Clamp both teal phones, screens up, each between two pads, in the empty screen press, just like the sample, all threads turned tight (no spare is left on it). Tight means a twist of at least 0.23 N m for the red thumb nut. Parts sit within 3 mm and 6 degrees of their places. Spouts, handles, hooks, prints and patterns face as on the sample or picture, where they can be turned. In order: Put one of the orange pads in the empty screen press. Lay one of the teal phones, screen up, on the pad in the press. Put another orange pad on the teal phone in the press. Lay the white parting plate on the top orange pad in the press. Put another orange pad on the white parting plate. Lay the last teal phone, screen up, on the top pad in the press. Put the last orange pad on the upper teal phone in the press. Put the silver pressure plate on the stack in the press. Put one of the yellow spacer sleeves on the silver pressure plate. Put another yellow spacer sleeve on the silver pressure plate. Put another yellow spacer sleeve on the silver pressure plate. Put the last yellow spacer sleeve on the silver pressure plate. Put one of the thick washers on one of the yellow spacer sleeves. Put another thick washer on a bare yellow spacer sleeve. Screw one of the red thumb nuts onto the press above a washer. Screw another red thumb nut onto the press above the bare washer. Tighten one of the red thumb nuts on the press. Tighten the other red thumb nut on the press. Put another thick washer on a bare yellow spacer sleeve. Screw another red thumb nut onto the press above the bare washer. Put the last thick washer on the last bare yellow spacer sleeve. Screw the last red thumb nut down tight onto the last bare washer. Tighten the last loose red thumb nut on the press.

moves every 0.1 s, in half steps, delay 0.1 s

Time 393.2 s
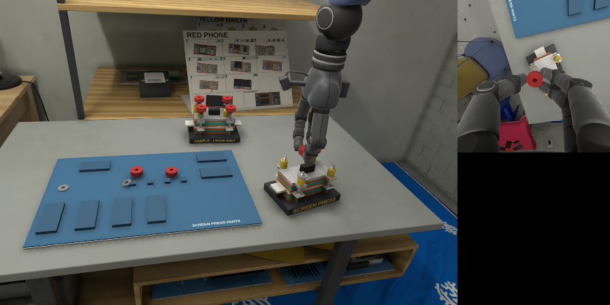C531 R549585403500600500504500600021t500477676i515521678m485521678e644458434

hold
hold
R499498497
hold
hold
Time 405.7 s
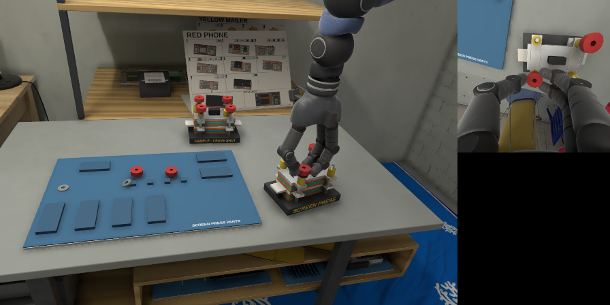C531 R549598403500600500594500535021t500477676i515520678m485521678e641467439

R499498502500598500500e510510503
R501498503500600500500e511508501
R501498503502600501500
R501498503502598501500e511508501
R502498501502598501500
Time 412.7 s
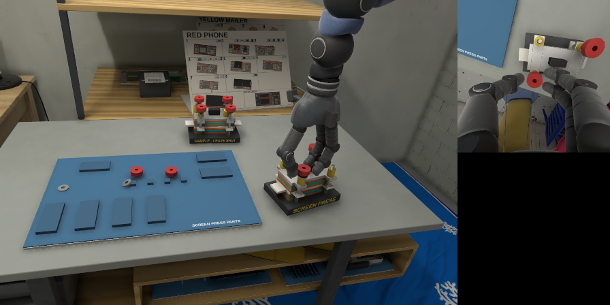C531 R549598404500600500582500557036t500470677i515529678m485529679e641467439

R502498497501402498500
R502496497501402498500
R502498497500414500500e507502499
R502498497500436500500
R499498497500462500500
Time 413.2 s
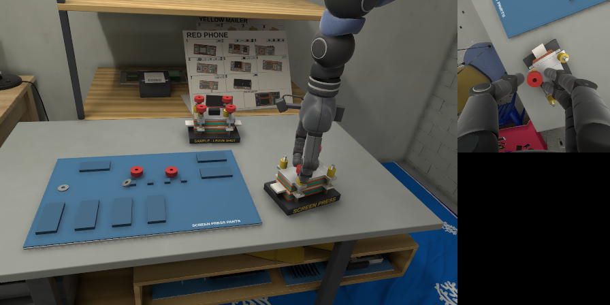C531 R550598403500600500510500599036t500470677i515529678m485529679e641465438

R499498497500482500500
hold
hold
Rt500504500i500496500m500495500
R499496497500502500500t500505500i500494500m500494500
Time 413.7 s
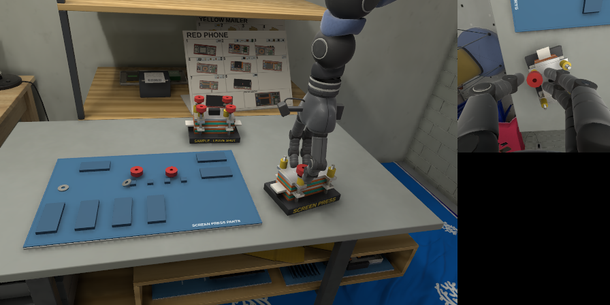C531 R550598403500600500492500600036t500470677i515528678m485528679e641465438

Rt500505500m500494500
R499496497500502500500t500505500i500494500m500494500
R499496497500504500500t500505500i500494500m500494500
R499498497500508500500t500501500i500494500m500497500
R499498497500516500500t500503499i500498499m500496499
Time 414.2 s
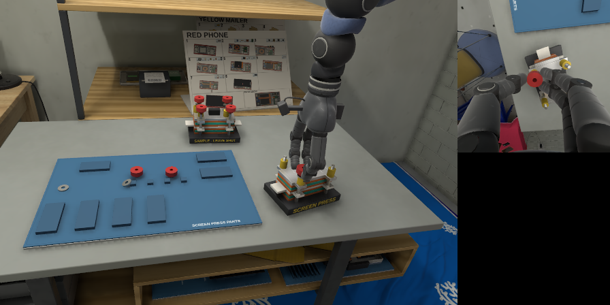C531 R550597403500600500495500600022t500477677i515521679m485521679e641465438

R499498497500530500500t500509497i500495498m500493497
R497498496500558500500t500514494i500491496m500489495e504502500
R497498498502584501500t500512496i500493497m500492497
R497496498502596501500t500512496i500492497m500491497
R496496500500600500500t500513495i500491497m500490497e505508503
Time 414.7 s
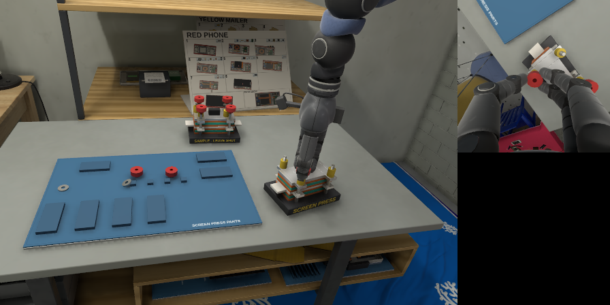C531 R550598403500600500542500591019t500478676i515520678m485519678e641466438

R497496501500600500500t500515494i500490496m500489496
R497496501500598500500e506506501
R497496501500598500500
R499496502500598500500e508508502
R499496502502600501500
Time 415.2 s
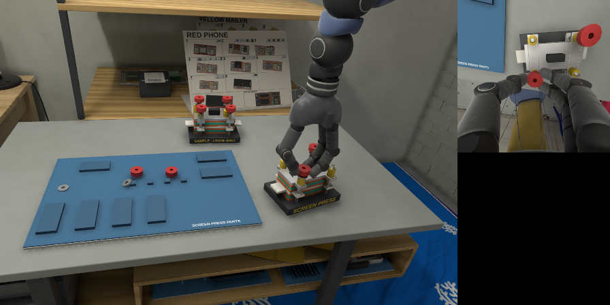C531 R549598403500600500597500524019t500478676i515520678m485519678e641467439

R499496502502598501500e512506502
R501496503502598501500
R501496503500598500500e511508501
R501496503500598500500
R501496503502600501500e512508502
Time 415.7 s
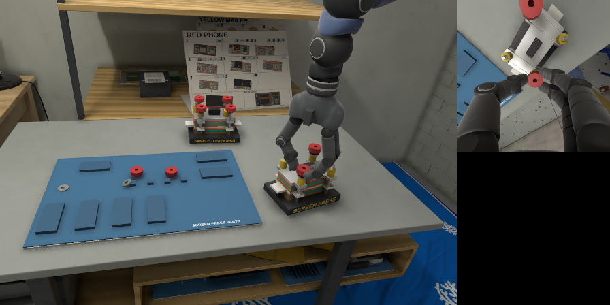C531 R549598404500600499579499439019t500479676i515520678m485520678e641469439

R503496502502600501500
R504496500500598500500e513508501
R504496500500598500500
R503496499500600500500e511508501
R503496499502598501500
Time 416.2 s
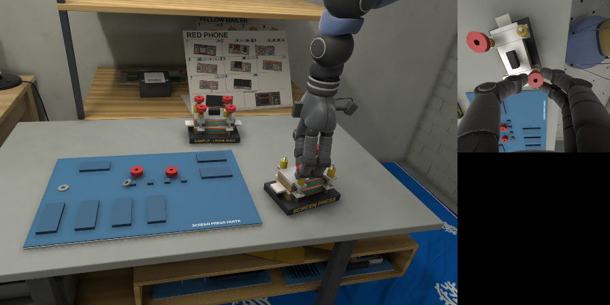C531 R550598404500600500502500400019t500479676i515520678m485520678e643470440

R504496497502598501500e509506500
R504496497500600500500
R504496497500598500500e507506499
R502496497500598500500
R502496497500598500500e504506500
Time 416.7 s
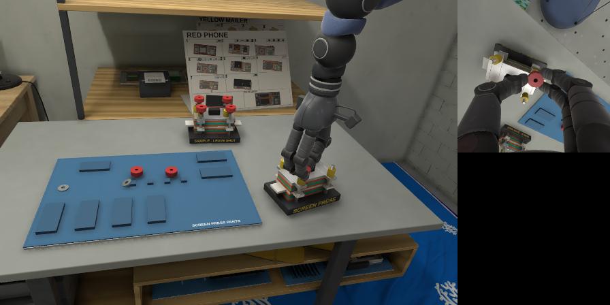C531 R551598404500600500423500436019t500479676i515521678m485520678e644472440

R502496497500598500500
R500496496500598500500
R500496496500598500500e504506500
R500496496500600500500
R498496495500588500500
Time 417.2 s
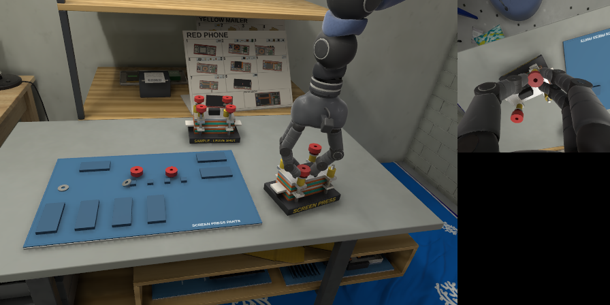C531 R551598404500600500402500520019t500479676i515521678m485520678e644473441

R499496497500564500500e504504500
R499496497500538500500
R499496497500518500500
hold
Rt500511496i500489497
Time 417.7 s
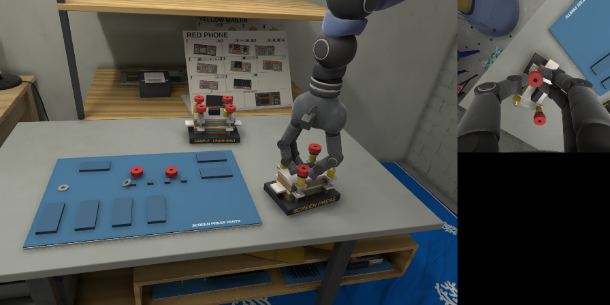C531 R551598403500600500419500558018t500479676i515520678m485520678e644473441

Rt500513495i500488496m500488496
Rt500507498i500493498m500493498
Rt500501500i500499500m500499500
R501496498501498498500t500499500i500502500m500502500
R501496498501496498500t500498500i500503500m500503500
R499498497500490500500t500497499i500504499m500504499
R499498497500478500500t500494500i500506500m500507500
R501498498500456500500
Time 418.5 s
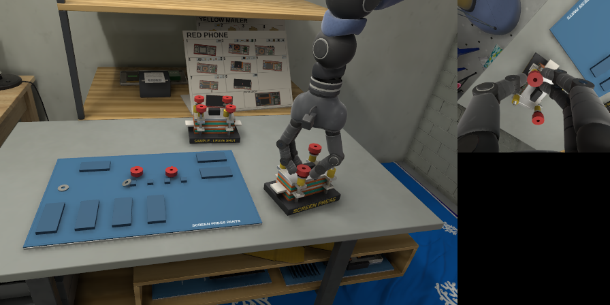C531 R551598403500600500416500554026t500475676i515524678m485523678e644473441

R501496498500428500500i500503500e508500498
R500496500500408500500i500501500m500501500
R500496500501400498500e501496498
R500498500501402498500
R498498499500402500500e505498498
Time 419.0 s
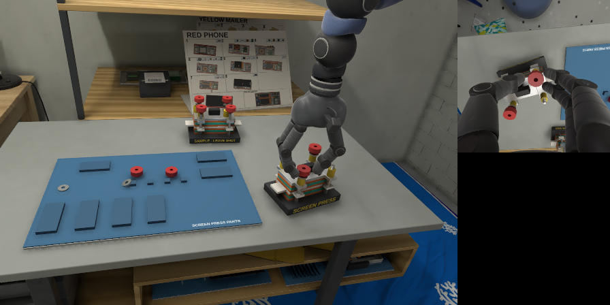C531 R551598404500600500401500484034t500471677i515528678m485528678e644473440

R498498499500402500500
R498498499502402501500e505498498
R497498501502400501500
R498496499501400498500
R498496499501402498500e501498498
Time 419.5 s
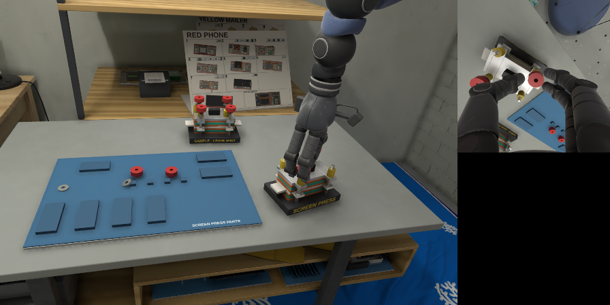C531 R551598405500600500451500413034t500471677i515528678m485528678e644471440

R497496498500402500500
R497496498500400500500e504496497
R497498496501400498500
R497498496503402499500e500496500
R496498495500402500500
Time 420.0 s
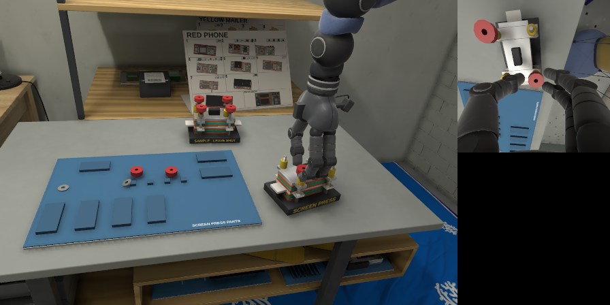C531 R550598405500600500537500407035t500471677i515528678m485528678e642470440

R497498496500400500500e501500498
R497498496500400500500
R498498495500402500500e503498499
R498496495500402500500
R498496495500416500500
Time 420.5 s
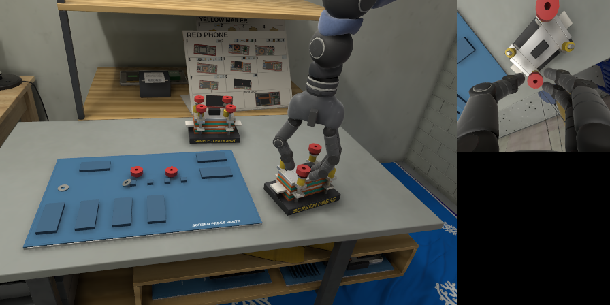C531 R549598404500600500596500471035t500471677i515528678m485528678e641469439

R500498496500440500500e504500497
R500498496502466501500
R499496497502486501500
hold
hold
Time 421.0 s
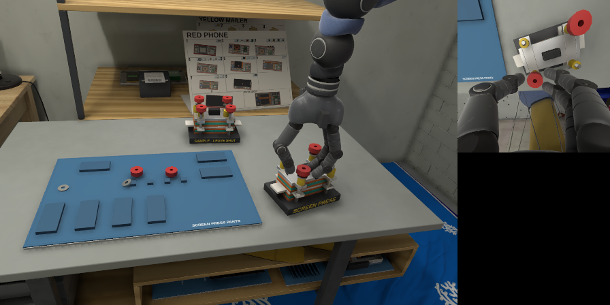C531 R549598404500600500599500510035t500471677i515528678m485528678e641467439

Rt500501500m500499500
Rt500505500i500496500m500495500
R500498496
R500498496500502500500t500505500i500495500m500495500
Rt500505500i500496500m500494500
R499498497501504498500t500505500i500496500
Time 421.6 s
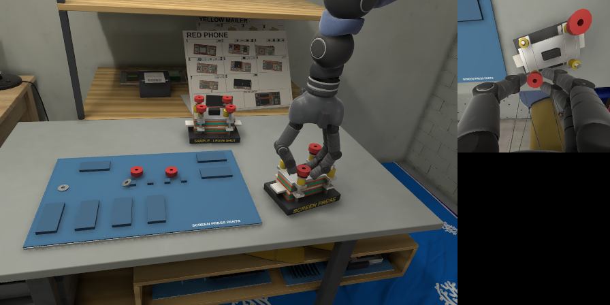C531 R549598404500600500600500509025t500476677i515524678m485523678e641468439

R499498497501506498500t500500499i500496500m500499500
R499498497500516500500t500499499i500496500
R499498497500528500500t500506498i500497499m500494498
R499498497500536500500t500517495i500491497m500486496
R499500497500538500500t500522492i500488495m500483494
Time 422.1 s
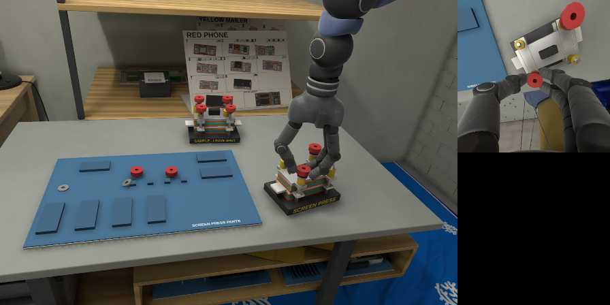C531 R549598404500600500600500494021t500477676i515520678m485521679e641468439

R501502498500538500500i500487495e508506502
R501502498500542500500t500520492i500486495m500483494
R501502498500562500500t500523490i500485494m500481492
R503502499500586500500t500526488i500482493m500478491e510512503
R503502499502598501500
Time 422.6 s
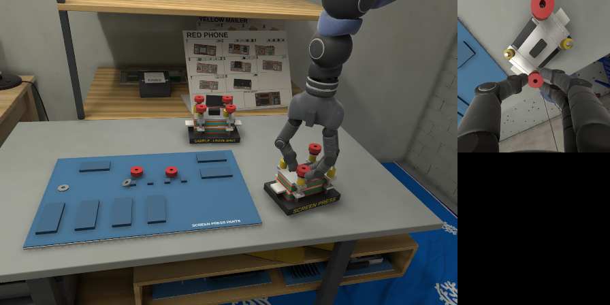C531 R549598404500600500587500450018t500480676i515519677m485520678e641469440

R503502499502600501500e511510501
R503502499500602500500i500482493
R503502499500602500500e510510503
R504502497500600500500
R502502497500602500500e510508503
